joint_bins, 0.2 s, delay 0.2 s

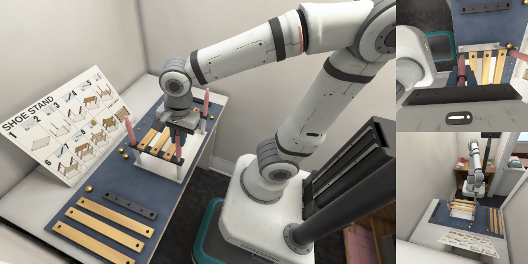R joints -15 -10 128 0 62 106, 365 82 1111, 1 0 -100, 100 -1 1, 18. Torso joints 503. Base. Camera 198 428 1572, 20 -64 -74, -93 -35 6

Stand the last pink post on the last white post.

128 131 133 128 120 128 23 128 128 128 128
